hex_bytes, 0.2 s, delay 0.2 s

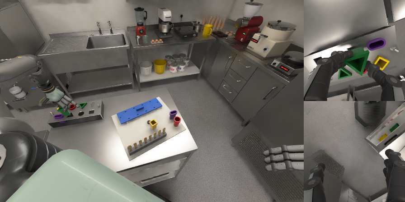R 415 384 82, 0 100 0, -90 0 43, 126, tips 0 -75 145, 23 74 147, 0 74 147, -23 74 147. L -566 601 500, 3 100 -2, -98 3 20, 36, tips 0 29 145, 23 -12 148, 0 -24 146, -23 -82 144. Base. Head 25 47. Camera 751, 0 74 68, 100 0 0

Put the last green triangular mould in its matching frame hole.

8008008008008008000008008008008008008008008008008008008007F57F78F1800800800D5C800800800800800800800800800800800800800800800800800
